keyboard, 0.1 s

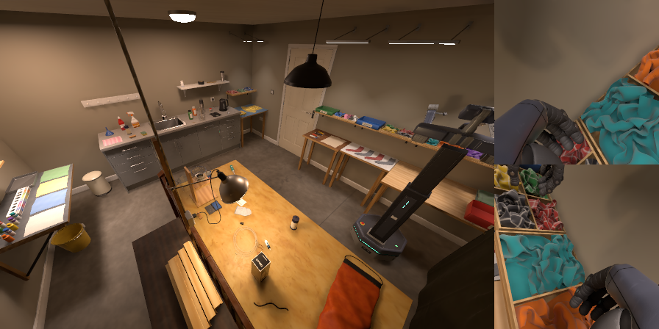R 2096 727 1467, 1 100 0, 17 0 99, 40, tips 15 19 124, 21 75 125, 4 74 125, -12 75 122, -27 77 109. L 1951 737 1685, 5 100 2, -86 6 -50, 40, tips 15 -20 124, 21 -74 125, 4 -74 125, -13 -75 122, -27 -77 109. Base. Camera 1327, 0 60 80, 100 0 0

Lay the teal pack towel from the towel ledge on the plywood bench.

R> d2 f1 w1 L> d2 f1 w1
